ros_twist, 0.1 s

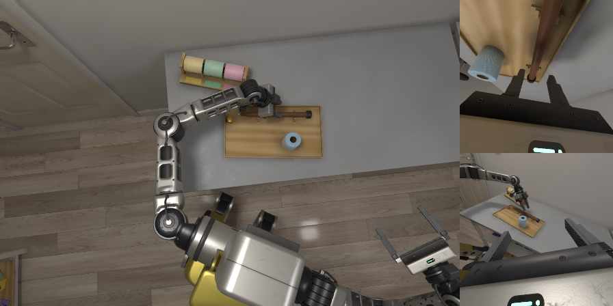R 317 -348 1140, 61 74 -30, 78 -49 39, 110. L 573 69 885, 22 -52 -82, 92 39 0, 46. Base. Camera 187 94 1905, 15 7 -99, 41 -91 -1

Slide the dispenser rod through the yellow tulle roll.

right_twist: {linear: {x: 0.000, y: 0.000, z: 0.000}, angular: {x: 0.00, y: 0.00, z: 0.00}}
right_gripper: {position: 0.110}
left_twist: {linear: {x: 0.010, y: -0.031, z: -0.035}, angular: {x: 0.00, y: 0.00, z: 0.00}}
left_gripper: {position: 0.046}
cmd_vel: {linear: {x: 0.000, y: 0.000}, angular: {z: 0.00}}
